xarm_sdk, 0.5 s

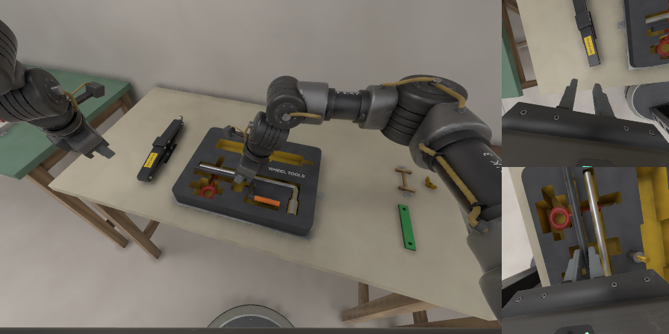R 513 33 85, 10 35 -93, 96 -29 0, 14. L 499 362 218, 37 9 -93, -60 -73 -31, 30. Base. Head 0 50. Camera 127 0 597, 64 0 -77, 0 -100 0
right.set_servo_cartesian([512.5, 33.3, 84.9, -179.9, -21.3, 73.3])
right.set_gripper_position(105)
left.set_servo_cartesian([498.6, 361.7, 218.1, -161.6, -12.5, -43.6])
left.set_gripper_position(229)
base.move(0.0, 0.0, 0.0)
head.move(0.0, 50.5)

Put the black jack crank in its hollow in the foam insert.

right.set_servo_cartesian([512.1, 33.1, 82.5, -179.8, -21.3, 73.3])
right.set_gripper_position(0)
left.set_servo_cartesian([498.3, 361.9, 218.0, -161.6, -12.5, -43.6])
